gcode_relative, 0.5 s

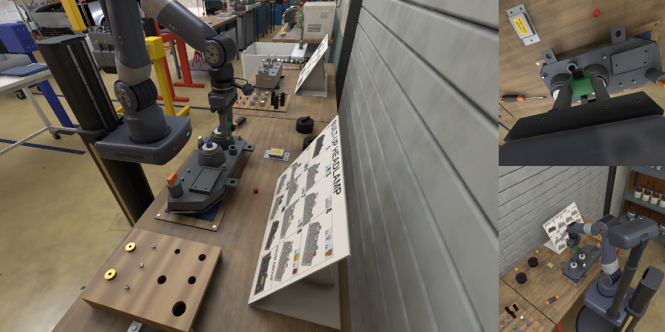R 420 -79 1051, 0 -1 -100, -3 -100 1, 37. Base. Camera 649 -701 1417, -20 76 -63, 97 23 -3

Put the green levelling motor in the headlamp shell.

G91 G1 X1.3 Y23.9 Z-34.2 A0.0 B0.0 C0.0 S27.1
